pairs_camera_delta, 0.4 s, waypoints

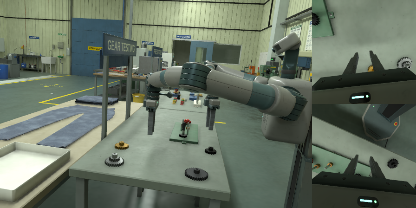R 308 130 1412, -6 98 20, 8 21 -97, 44. L -26 137 1247, -7 98 20, -13 19 -97, 44. Base. Camera 471, 7 -98 -20

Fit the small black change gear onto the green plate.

R: position x=-15 y=+38 z=-115 rotation rx=-0.6 ry=+5.0 rz=+1.3 | L: position x=-100 y=+37 z=-133 rotation rx=+0.1 ry=-1.1 rz=+0.1 | base forward=+0 left=+0 turn_left=+0.0
